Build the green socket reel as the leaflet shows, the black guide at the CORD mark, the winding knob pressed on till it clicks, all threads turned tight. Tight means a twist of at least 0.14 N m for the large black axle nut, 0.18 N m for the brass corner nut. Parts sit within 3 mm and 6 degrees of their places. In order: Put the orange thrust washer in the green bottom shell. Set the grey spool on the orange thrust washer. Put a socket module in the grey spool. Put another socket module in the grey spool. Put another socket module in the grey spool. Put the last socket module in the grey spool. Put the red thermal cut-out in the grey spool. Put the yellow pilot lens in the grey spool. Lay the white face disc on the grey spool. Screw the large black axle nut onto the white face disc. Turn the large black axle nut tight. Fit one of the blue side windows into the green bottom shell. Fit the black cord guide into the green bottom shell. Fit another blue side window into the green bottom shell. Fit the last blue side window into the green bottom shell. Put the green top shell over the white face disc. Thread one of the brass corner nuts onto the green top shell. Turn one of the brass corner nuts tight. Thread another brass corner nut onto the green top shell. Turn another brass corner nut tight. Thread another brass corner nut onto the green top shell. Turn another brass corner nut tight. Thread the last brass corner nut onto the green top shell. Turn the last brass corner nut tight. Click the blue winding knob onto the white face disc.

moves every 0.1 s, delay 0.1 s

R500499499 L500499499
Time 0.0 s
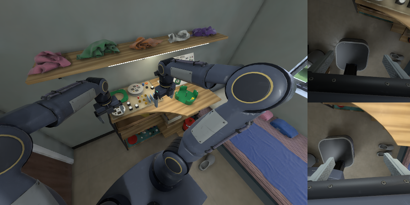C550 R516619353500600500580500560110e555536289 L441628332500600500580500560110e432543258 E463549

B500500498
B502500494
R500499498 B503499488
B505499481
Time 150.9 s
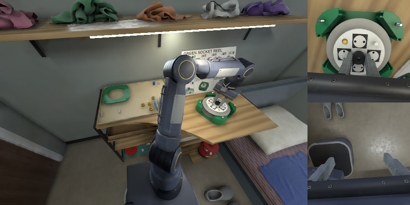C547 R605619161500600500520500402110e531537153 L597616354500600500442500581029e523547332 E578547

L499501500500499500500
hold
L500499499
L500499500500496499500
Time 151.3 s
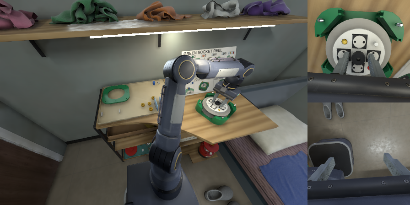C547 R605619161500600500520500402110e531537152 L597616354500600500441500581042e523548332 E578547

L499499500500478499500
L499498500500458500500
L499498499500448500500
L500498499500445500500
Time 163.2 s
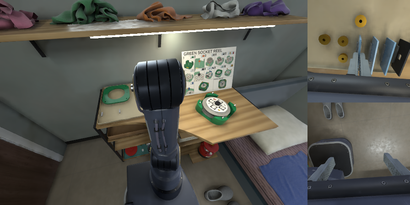C547 R605620161500600500520500402110e531537153 L504622362501600500597499523003e503532290 E578547

L507470501500503500500e501500492
L516465502499506500500
L532472504500513500500
L545483505500519500500
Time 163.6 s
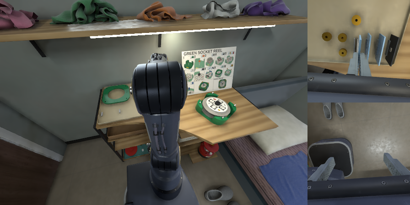C547 R605619161500600500520500402110e531537153 L509609363500600500599500517003e502532288 E578547

L553492506500523500500
L554494506500523500500
L554495506500522499500
L554494507500522499500
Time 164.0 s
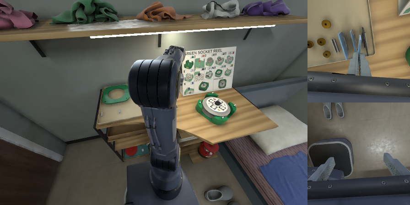C547 R605619161500600500520500402110e531537153 L531605365500600500599500485003e501533296 E578547

L554495507500522499500
L553495506500522500500
L554494506500522500500
L554494506500522499500
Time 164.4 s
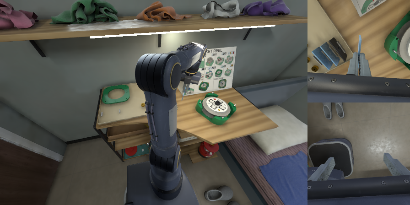C547 R605619161500600500520500402110e531537153 L553603368500600499589500455003e506535309 E578547

L554494506501523499500
L553495506501522499500
L547495505500519500500
L540497504500517500500
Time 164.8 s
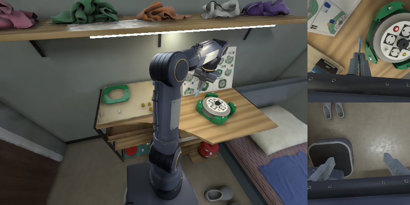C547 R605619161500600500520500402110e531537153 L575601370500600500571500429003e516541323 E578547

L523503503500510499500
L507509501
L499508500
L499503499501500500500
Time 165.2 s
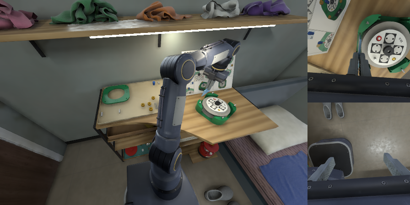C547 R605619161500600500520500402110e531537152 L584603372500600499562499421003e520544326 E578547

hold
hold
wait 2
L498499499
hold
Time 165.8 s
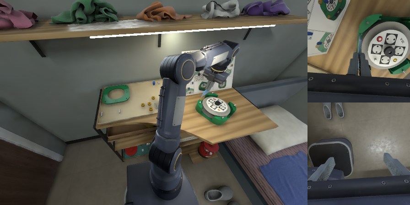C547 R605619161500600500520500402110e531537152 L584603371500600500562500421003e520544326 E578547

hold
hold
L499503500498500501500e501504506
L500508500497500503500e504506510
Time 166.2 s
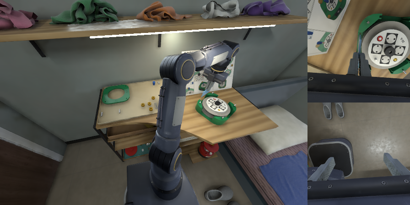C547 R605619161500600500520500402110e531537153 L584604371500600499561500421003e520544327 E578547

L500511500497500504500e506507509
L500510499498500503500
L499509499
L499507500
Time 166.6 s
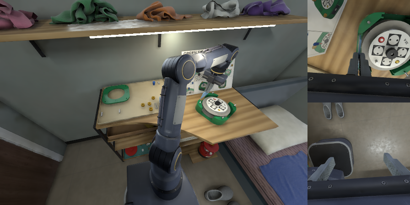C547 R605619161500600500520500402110e531537152 L584608371495600496562500421003e522546330 E578547

L500504501
L501501501
L501501500
L499503500501500499500
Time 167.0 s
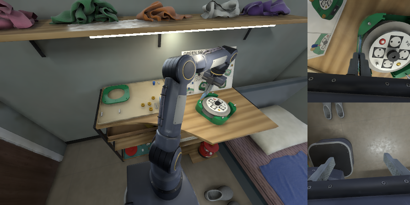C547 R605619161500600500520500402110e531537152 L584610372495600496562500421003e522547330 E578547

L498504499502500497500
L497504498503500496500
L498502498
hold
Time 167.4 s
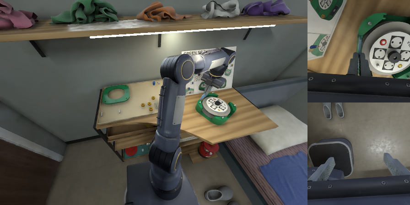C547 R605619161500600500520500402110e531537153 L584612371499600499562500421003e520545328 E578547

hold
hold
L499507499500500499500
L499515499
L498519500
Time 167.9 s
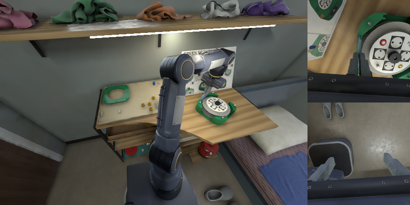C547 R605619161500600500520500402110e531537153 L584614371500600499562499421003e520545329 E578547

L499518500501500500500
L499511500
hold
hold
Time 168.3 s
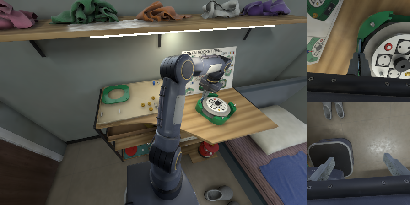C547 R605619161500600500520500402110e531537152 L584620371500600500562500421003e520545329 E578547

hold
L499499499500500500511
hold
hold
hold
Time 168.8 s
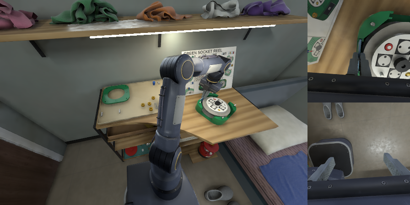C547 R605619161500600500520500402110e531537152 L584620371500600500562500421014e520545329 E578547

hold
hold
hold
hold
L499492500
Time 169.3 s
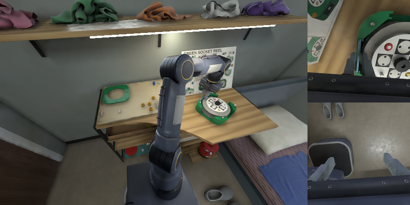C547 R605619161500600500520500402110e531537152 L584620371500600500562500421014e520545329 E578547

L497484500500499500504
L488478498500493500500
L477476497500486500500
L462484495500478500500
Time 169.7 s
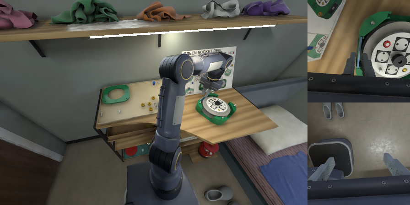C547 R605619161500600500520500402110e531537152 L581614371500600500567500425018e516543325 E578547

L451494494500471500500
L445500494500468500500
L446500494500468500500
L446500494500468500500
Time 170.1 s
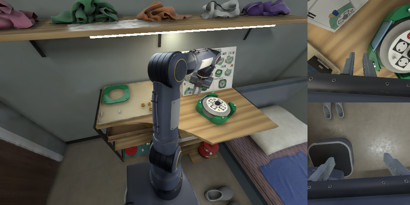C547 R605619161500600500520500402110e531537153 L561611369500600500591500458018e507536312 E578547

L446500494500468500500
L446501494499468500500
L448501494500469500500
L460505495500476500500
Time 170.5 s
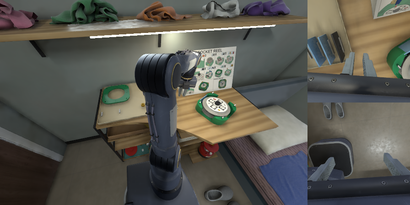C547 R605619161500600500520500402110e531537153 L539612367501600500600499503018e502533299 E578547

L473508496500484501500
L487507499
L495502500500498500500
L499500500
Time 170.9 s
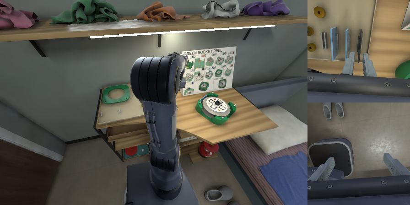C547 R605619161500600500520500402110e531537153 L529614366500600500597500523018e502533296 E578547

hold
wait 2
L500500500
L501500500
hold
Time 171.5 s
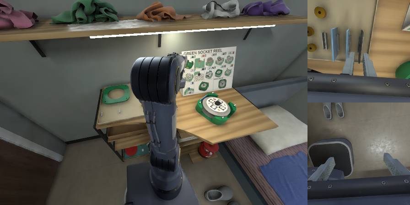C547 R605619161500600500520500402110e531537153 L529614366501600500597499523018e502533296 E578547

hold
hold
L500507505
L500515509500500501500
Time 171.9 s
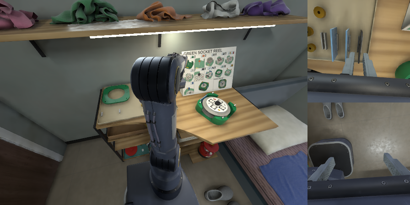C547 R605619161500600500520500402110e531537153 L530614366501600500597499523018e502533296 E578547

L500518507
L500515503
L500509500
hold
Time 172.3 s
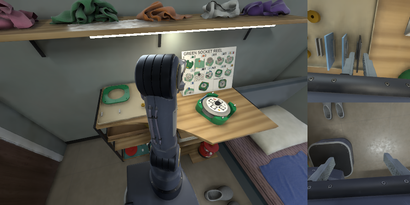C547 R605619161500600500520500402110e531537153 L530621368500600500597500523018e503533301 E578547

hold
L499499499500500500482
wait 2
L500500500
hold
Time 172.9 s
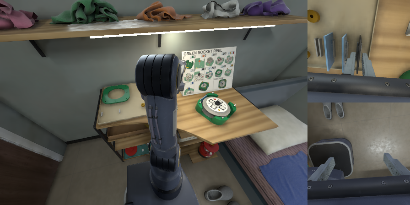C547 R605619161500600500520500402110e531537153 L530622368499600500597501523004e503533301 E578547

hold
hold
hold
L500491500
L501482499
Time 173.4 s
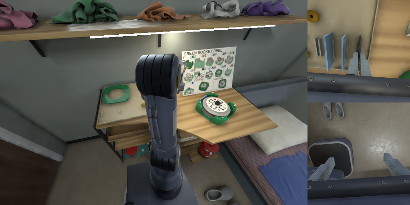C547 R605619161500600500520500402110e531537153 L530621368499600500597501523003e503533301 E578547

L510470496500504499500
L521465491500509500500e499498492
L534468486500514500500
L545475482500518500500
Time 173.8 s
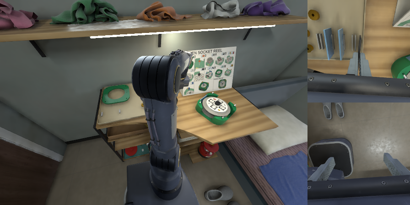C547 R605620161500600500520500402110e531537153 L538608365500600500599500512003e502533297 E578547

L551482480499520500500
L553484480499522500500
L552488480500522499500
L554491479500522499500
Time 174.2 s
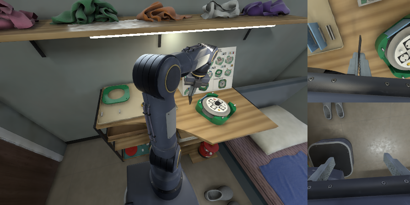C547 R605620161500600500520500402110e531537153 L560601357500600500598500481003e503534304 E578547

L555495478500522499500
L555498478500522499500
L553499479500522499500
L555499479500522500500
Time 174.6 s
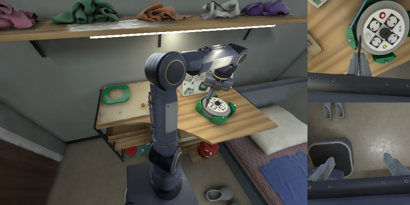C547 R605620161500600500520500402110e531537153 L583600348500600500587500451003e511538317 E578547

L553500479500521500500
L554500478500522499500
L548499481500520499500e540520521
L542500483500517499500
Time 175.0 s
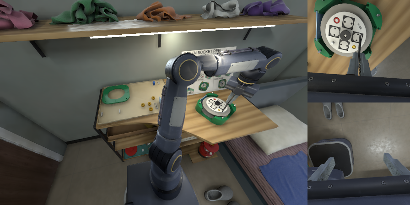C547 R605620161500600500520500402110e531537153 L605600339500600500569500427003e527545327 E578547

L524506490500510500500
L509510496
L499508500
L498503501500500499500
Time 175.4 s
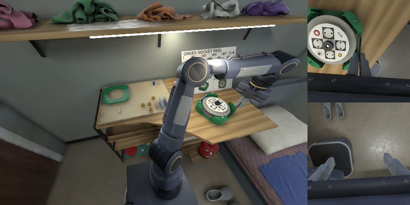C547 R605619161500600500520500402110e531537152 L611603337500600500562500421003e533549329 E578547

hold
L499499500
hold
hold
L499499499
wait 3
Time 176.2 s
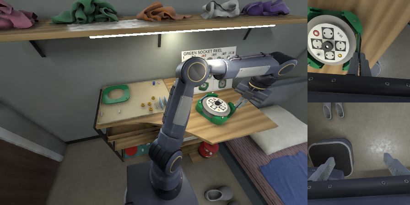C547 R605619161500600500520500402110e531537153 L611603337500600500562500421003e533548329 E578547

L499504500499500502500
L499509500498500503500
L500511500497500503500
L499511500497500503500
L499509500
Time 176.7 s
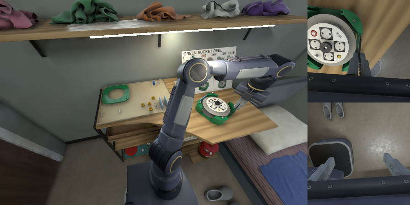C547 R605619161500600500520500402110e531537153 L611606337497600497562500421003e535550330 E578547

L499507500
L500504500
L501502501
L501501501
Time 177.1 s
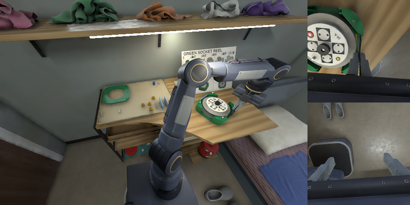C547 R605619161500600500520500402110e531537152 L611610337495600496562500421003e536551331 E578547

L500502500501500499500
L498504499503500497500
L497504498503500496500
L498503498502500497500
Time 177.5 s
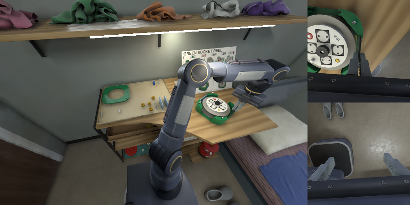C547 R605619161500600500520500402110e531537152 L611611337498600498562500421003e534550331 E578547

hold
hold
L499499500
L499500500
L499507500
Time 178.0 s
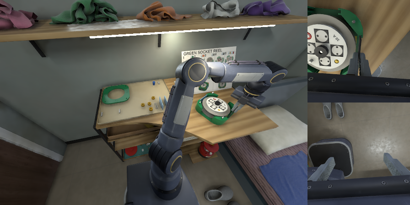C547 R605619161500600500520500402110e531537153 L611612337499600499562500421003e533549330 E578547

L499515500
L499519500501500499500
L499518499
L499510499
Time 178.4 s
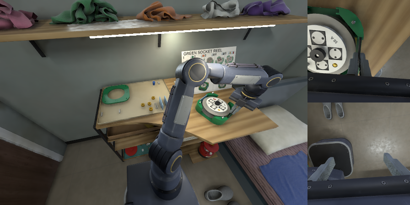C547 R605619161500600500520500402110e531537152 L611618337500600500562500421003e533550331 E578547

L499503500
hold
hold
L499499500500500500511
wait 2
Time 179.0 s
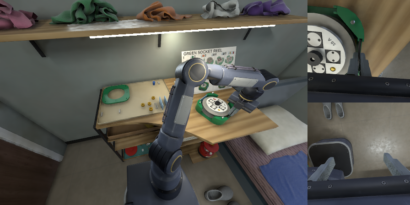C547 R605619161500600500520500402110e531537153 L611620337500600500562500421003e533550331 E578547

hold
hold
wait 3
L499492499
L497485500500499500504
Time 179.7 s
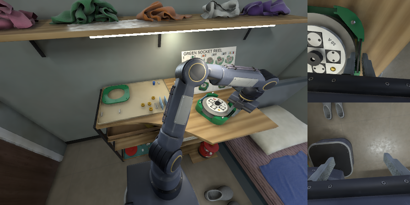C547 R605619161500600500520500402110e531537153 L611620337500600500562500421014e533550331 E578547

L487478503500496500500
L475477507500492500500
L460483511500487500500
L451494513500484500500
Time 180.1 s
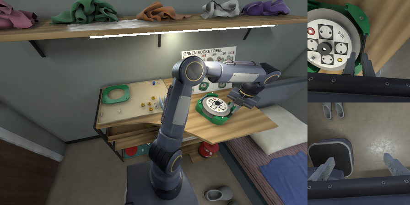C547 R605619161500600500520500402110e531537153 L604611339500600500568500427017e524545327 E578547

L447499514499483500500
L447500514499483500500
L447500514500483500500
L447500514500483500500
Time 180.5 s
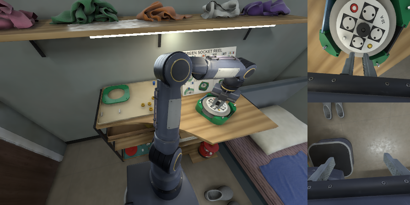C547 R605619161500600500520500402110e531537153 L583611345501600500584499445018e509537315 E578547

L446499514500482501500
L446499514500482501500
L446500515500482501500
L446500515500483500500e493494469
